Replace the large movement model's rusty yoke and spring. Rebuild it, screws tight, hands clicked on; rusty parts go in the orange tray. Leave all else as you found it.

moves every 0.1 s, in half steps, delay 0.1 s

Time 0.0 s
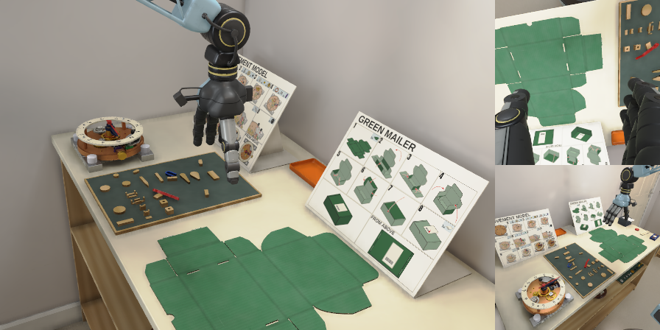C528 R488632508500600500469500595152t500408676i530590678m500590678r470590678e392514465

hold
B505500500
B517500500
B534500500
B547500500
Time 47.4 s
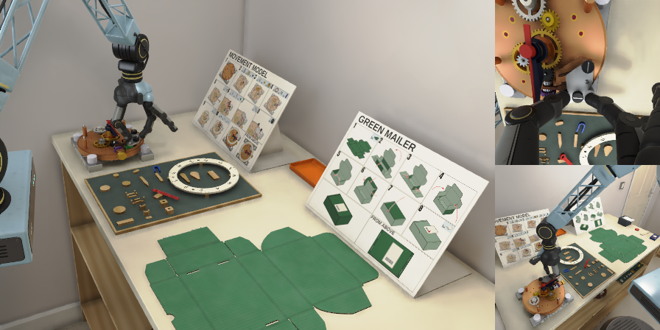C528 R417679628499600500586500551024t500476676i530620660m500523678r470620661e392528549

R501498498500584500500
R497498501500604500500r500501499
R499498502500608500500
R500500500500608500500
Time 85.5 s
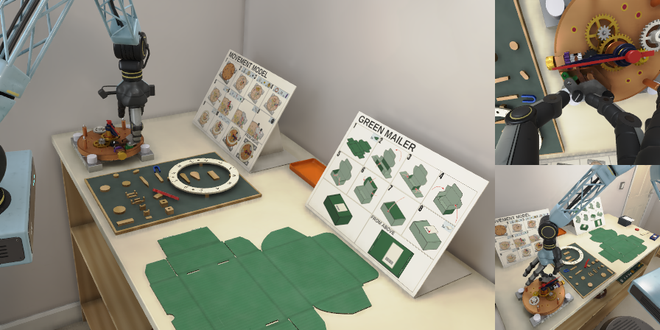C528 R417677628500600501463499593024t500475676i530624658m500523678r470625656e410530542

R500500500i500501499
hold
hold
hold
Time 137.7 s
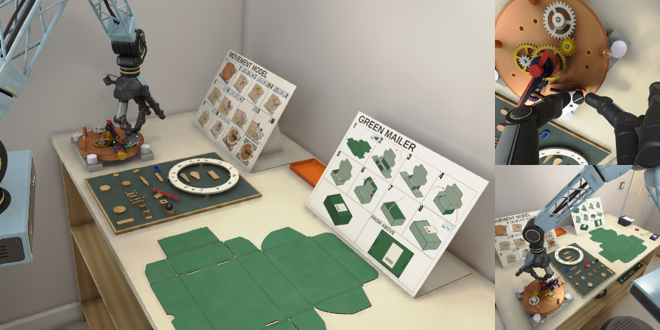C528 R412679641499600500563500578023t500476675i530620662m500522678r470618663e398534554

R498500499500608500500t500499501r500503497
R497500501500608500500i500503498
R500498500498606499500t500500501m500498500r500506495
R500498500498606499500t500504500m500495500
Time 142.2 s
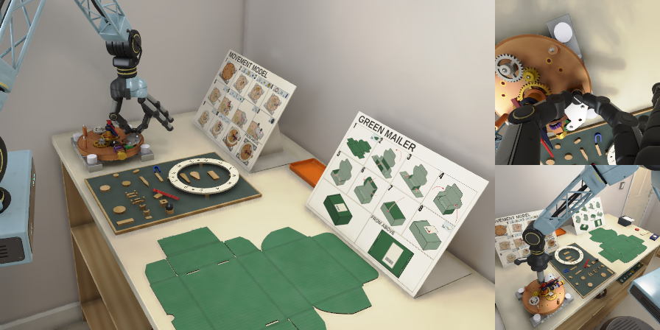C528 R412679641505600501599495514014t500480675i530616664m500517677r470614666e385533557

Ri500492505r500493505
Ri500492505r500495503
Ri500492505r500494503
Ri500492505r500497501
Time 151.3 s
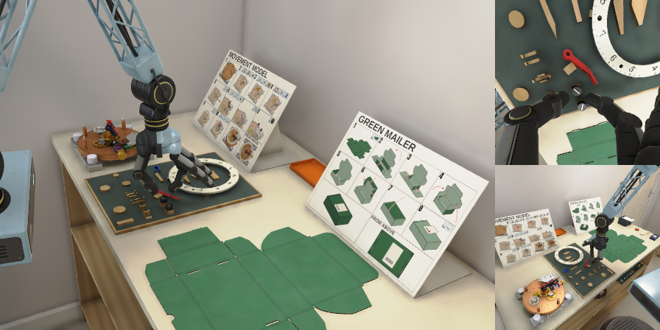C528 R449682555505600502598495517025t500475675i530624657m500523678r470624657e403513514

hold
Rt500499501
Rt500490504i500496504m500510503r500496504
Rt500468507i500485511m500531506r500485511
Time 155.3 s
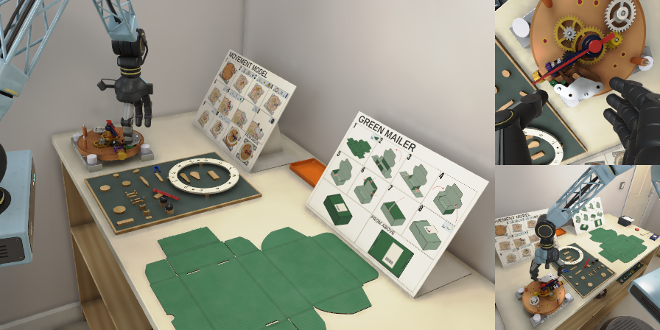C528 R415676631499600502506498600098t500439676i530559678m500560678r470559678e406529544

R503524499
R504530500
R503526499
R501520498
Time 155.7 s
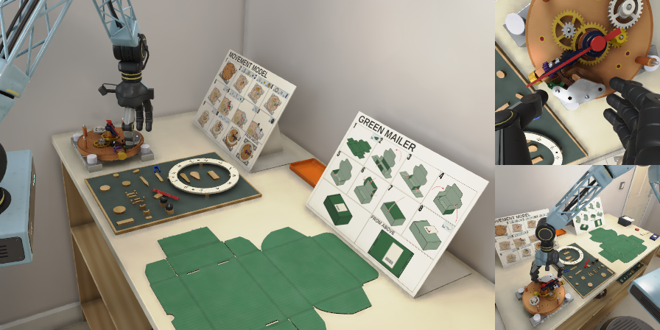C528 R416681631499600501506499600098t500439676i530559678m500560678r470559678e407532547

R500516500
R500508500
hold
hold
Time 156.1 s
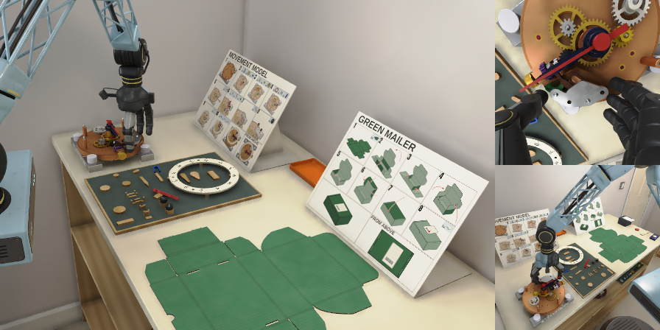C528 R416683631499600502506498600098t500439676i530559678m500560678r470559678e407533547

Rt500504500i500497500m500497500r500497500
Rt500507500i500493500m500494500r500493500
Rt500510500i500490500m500490500r500490500
Ri500495500m500495500r500495500
Ri500495500m500495500r500495500
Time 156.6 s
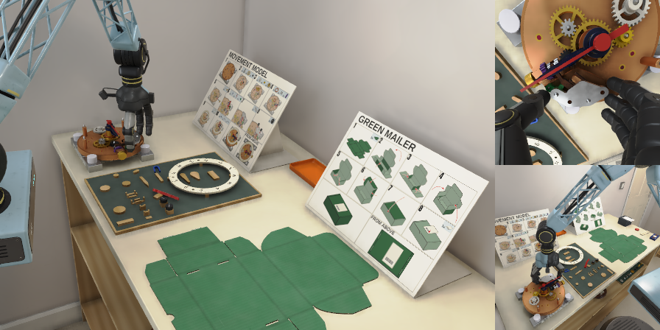C528 R416683631499600502506498600085t500445676i530552678m500553678r470552678e407533547

Rt500496500i500499500m500500499r500500499
Rt500499500i500498500m500498500r500499500
Rt500502500i500497500m500497500r500498500
hold
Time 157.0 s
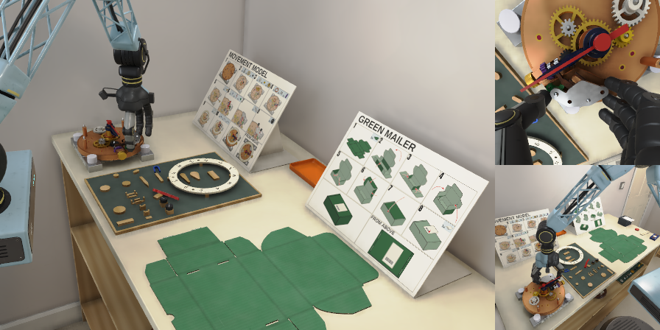C528 R416683631499600502506498600084t500445676i530551678m500552678r470550678e407533547

Rt500506500i500494500m500495500r500495500
Rm500494500
Rr500496500
Rt500506500i500494500m500493500r500497500
Rt500506499
hold
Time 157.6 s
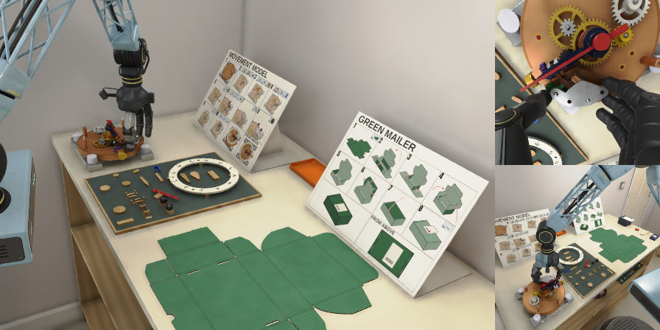C528 R416683631499600502506498600082t500446676i530549678m500551678r470545678e407533547

R499496497t500507499m500492499r500499500
R498494499i500495499
R498492499
R498494499500504500500
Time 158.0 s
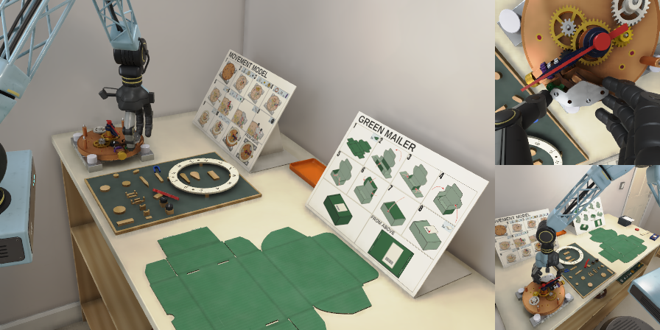C528 R416682631499600502506498600081t500447676i530548678m500551678r470544678e407532547

R496498498500508500500
R495500498500512500500t500505500i500496500m500494500
R495498498500512500500
Rm500493500
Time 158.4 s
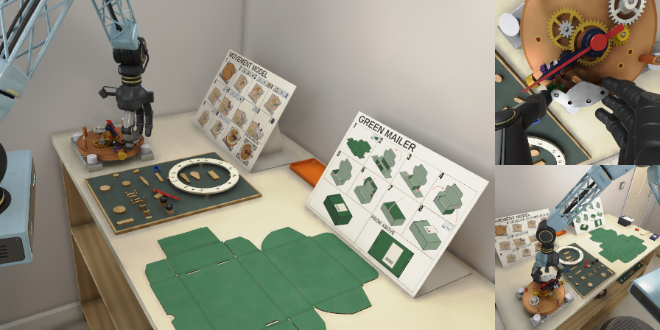C528 R415682631500600502511498599082t500446676i530548678m500551678r470544678e406532547

Rt500507500m500491500r500499500
hold
hold
R498500499500498500500
R500500500500494500500
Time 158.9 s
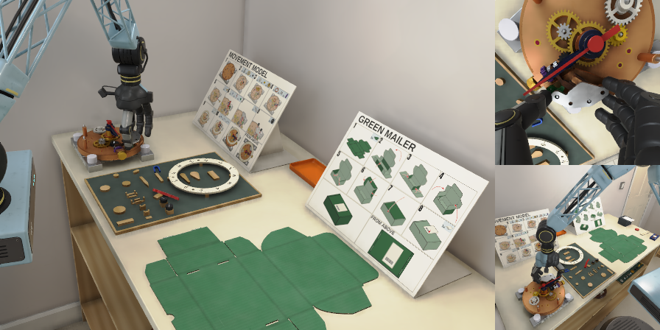C528 R415682631500600502512499599082t500446676i530548678m500552678r470543678e406532547

R500496500
R501492498
R501488498
R500484500
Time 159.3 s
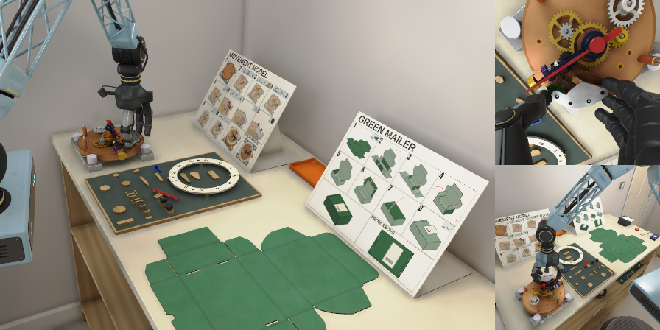C528 R415681631500600501510499599082t500446676i530548678m500551679r470543678e406531546

R500478500
R500476500
R500482500
R500492500
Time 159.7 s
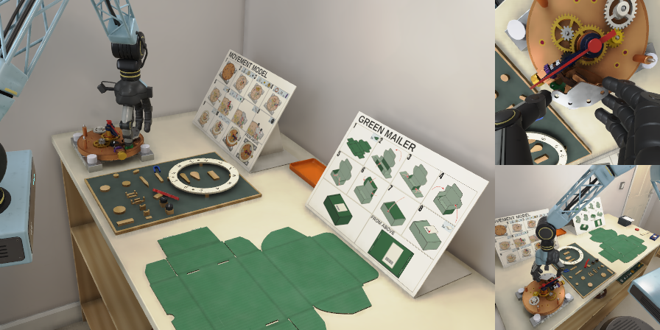C528 R415677631500600502511498599082t500446676i530548678m500551679r470543678e405529545

hold
hold
R515490485500498500500
R532484466500496500500
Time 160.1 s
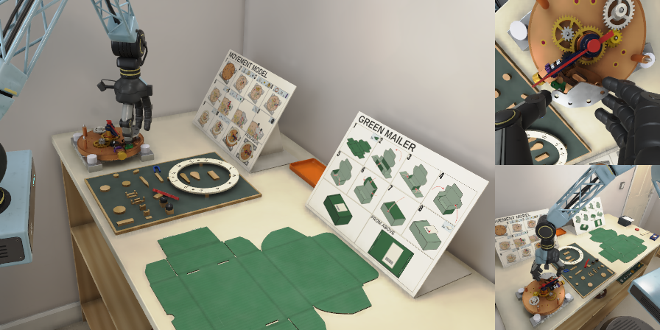C528 R415676631500600502510498599082t500446676i530548678m500551679r470543678e405529544

R557486440500494500500
R573494423500494500500
R583500414500492500500
R584500412500492500500
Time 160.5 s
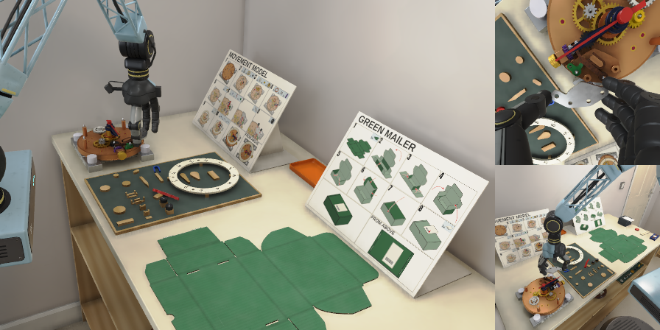C528 R427674619500600502506498600082t500446676i530548678m500551679r470543678e410525534

R584500412500492500500
R584498412500490500500
R584500412500490500500
R584500412498492499500
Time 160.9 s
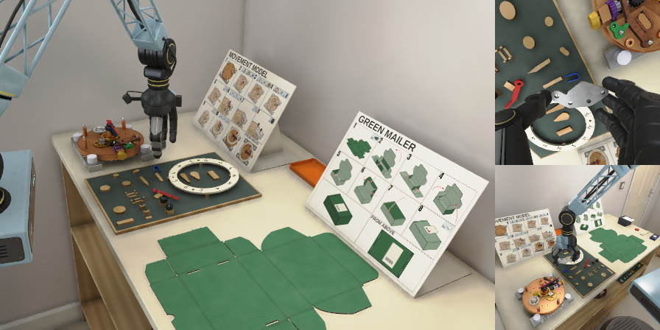C528 R444674601500600502499498600082t500446676i530548678m500551679r470543678e417522522

R583500414498492499500
R583498414498492499500
R584498412500492500500
R582504413501492498500
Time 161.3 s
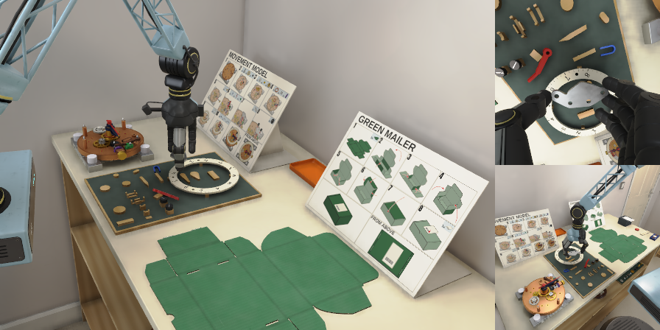C528 R461674584500600502493498600082t500446676i530548678m500551679r470543678e423521511

R570520426501492498500
R554536443498494499500
R532546468
R512544488
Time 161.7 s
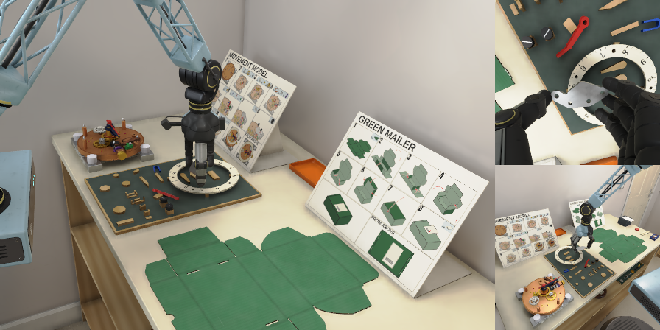C528 R475679570500600502488498599082t500446676i530548678m500551679r470543678e430524506

R501530498
R497512501501500498500
hold
hold
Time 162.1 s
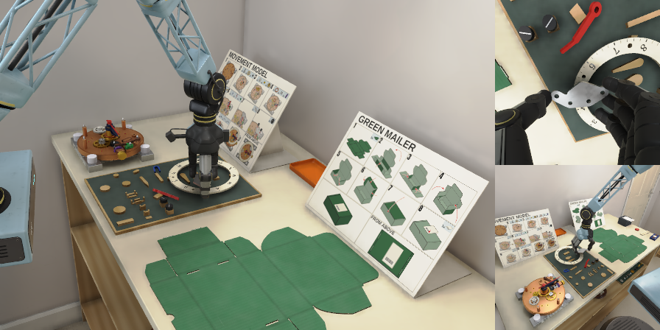C528 R475684569500600502488498599082t500446676i530548678m500551679r470543678e432526508

hold
R501510498
R502520496
R502526495501500498500
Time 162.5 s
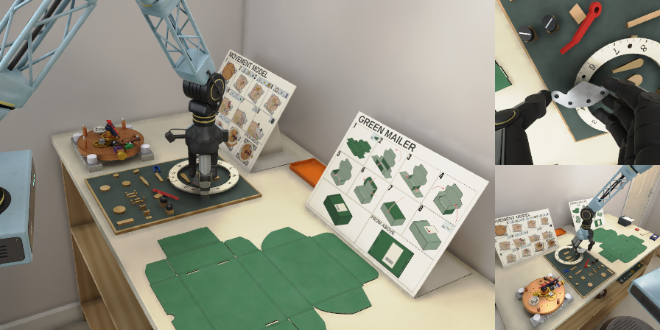C528 R475685569500600502489498599082t500446676i530548678m500551679r470543678e433527508

R502524496
R499516497
R499512497
hold
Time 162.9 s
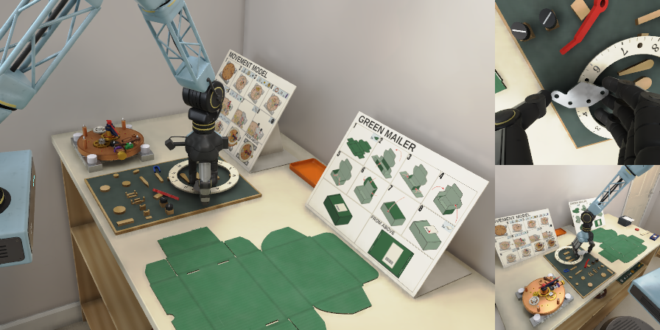C528 R475690569501600503488498599082t500446676i530548678m500551679r470543678e434528510

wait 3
Rt500504500i500498500m500496500
Rt500499500i500499500m500499500
Ri500501500m500501500r500501500
Rt500499500i500501500
R500500500i500502500m500501500r500502500
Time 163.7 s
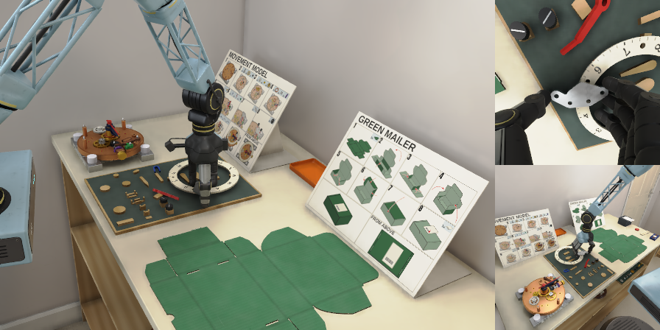C528 R475690568501600503489498599085t500444676i530549678m500553679r470544678e435528510

Rt500499500i500502500m500502500r500502500
Rt500495500i500506500m500505500r500506500
Rt500491500i500512500m500510500r500512500
Rt500493500i500512499m500509499r500514500
Rt500496500i500506500m500504500
Rt500500499i500501500m500499500
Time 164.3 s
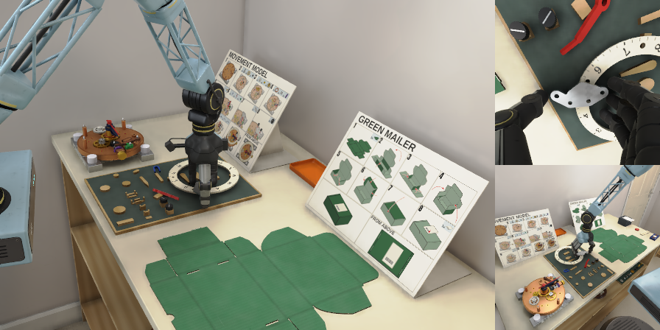C528 R475690568501600503489498599101t500437676i530560678m500562678r470556678e435528510

Rt500501500
R500492500m500498500
R500480500
R500466500
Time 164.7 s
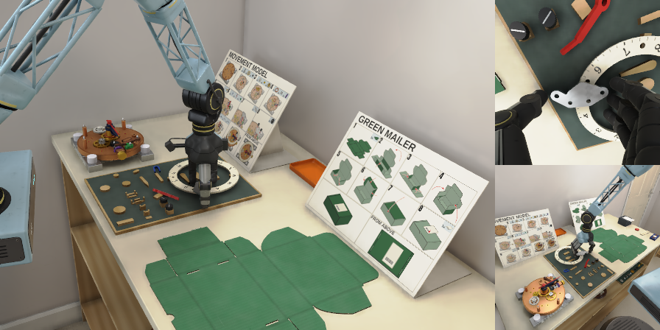C528 R475689568501600503489498599099t500438676i530560678m500560679r470559678e434527509

R500456500
R500460500
R500478500
hold
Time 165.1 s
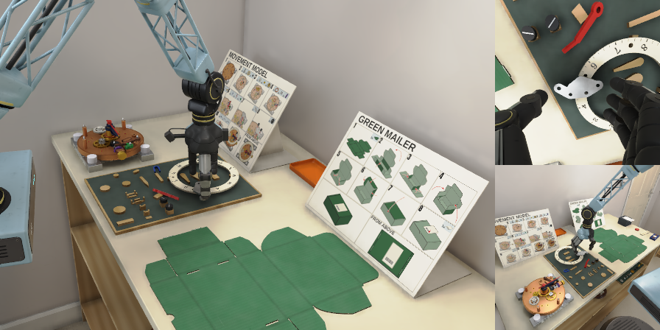C528 R475682568501600503488498599098t500438676i530560678m500560678r470559678e430524506

hold
hold
Rr500501500
Rt500495501i500510500m500504500r500510500
Rt500486503i500526498m500514502r500529498
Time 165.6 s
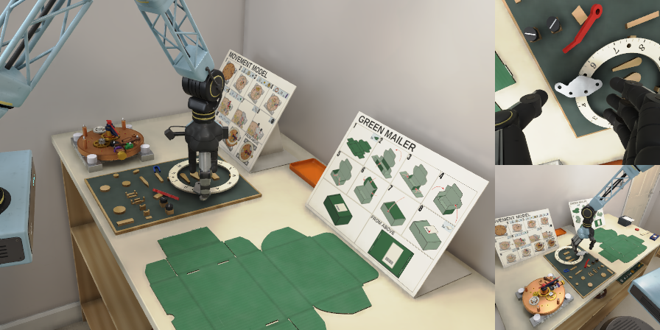C528 R475682568501600503488498599099t500438676i530560678m500560678r470560678e430524506

Rt500477502i500552487m500525501r500546491
Rt500475499i500549483m500526499r500549484
Rt500482498i500533485r500536483
Rt500489497i500515490r500519488
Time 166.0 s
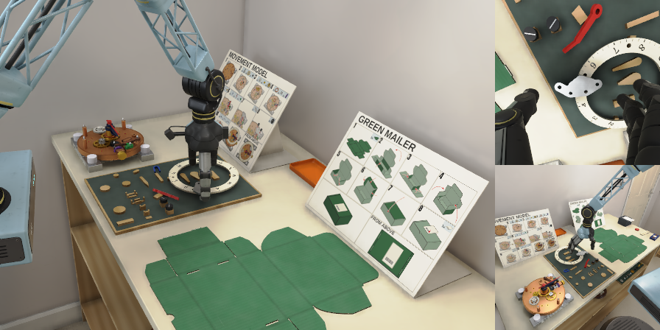C528 R475682568501600503489498599148t500415678i530611667m500586679r470609668e430524506

Ri500508494r500511491
Ri500506495m500501500r500506495
Rt500501500i500505496m500499500
R500494500t500505500m500495500
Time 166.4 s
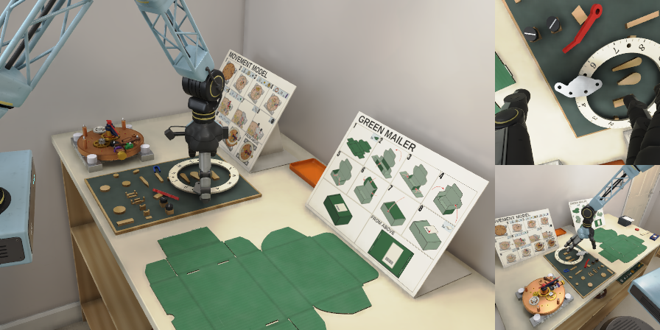C528 R475682568501600503489498599152t500408676i530622659m500590678r470625657e430524506

R500486500t500508500m500491500
R499480502t500510500m500490500
R497478503500502500500t500510499m500489499
R492476508498508499500t500509500m500489500
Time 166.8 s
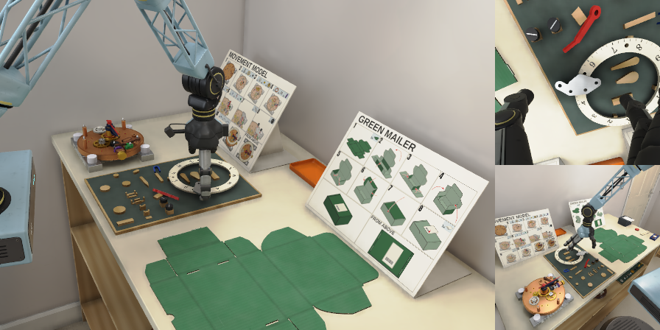C528 R475679569501600503489498599139t500417676i530624657m500580679r470625657e429522505

R487476514498514499500t500507500m500489500
R481482524500520500500t500506500m500490500
R476492529499524502500t500506500m500489500
R474498530497528501500t500507500m500489500
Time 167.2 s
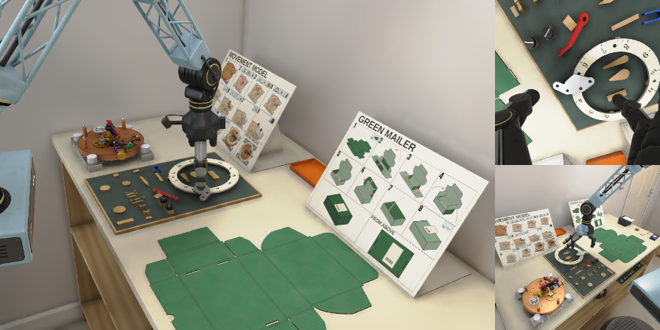C528 R472675572502600502500498600117t500426676i530624657m500567678r470625657e424521508

R471500531497528501500t500508500m500488500
R470500533498528499500t500508500m500488500
R470500533500528500500t500509500m500488500
R472498534500528500500t500509500m500489495
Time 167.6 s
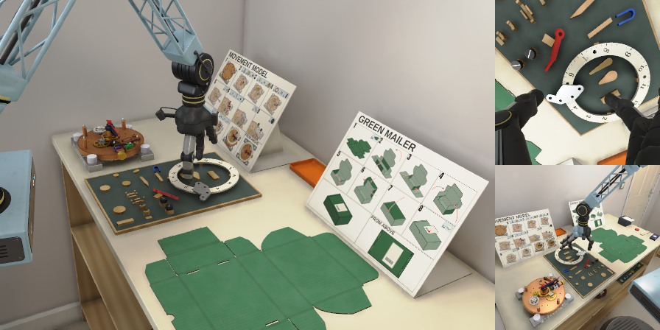C528 R467675579502600500520500598096t500434676i530624657m500553678r470625657e420521514

R473498532499528502500t500509499m500489489
R472500534499528502500t500509499m500489485
R470500533497530501500t500510499m500490486
R470500533497530501500t500510499m500490491
